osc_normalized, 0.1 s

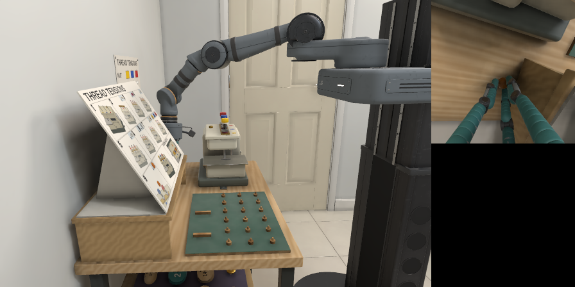R 662 -168 20, 4 18 -98, -82 56 7, 23. Base. Camera 499 831 413, -2 -96 -26, -100 3 -2

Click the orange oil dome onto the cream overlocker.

[0.000, 0.000, 0.000, 0.000, 0.000, 0.000, 0.79, 0.000, 0.000, 0.000]
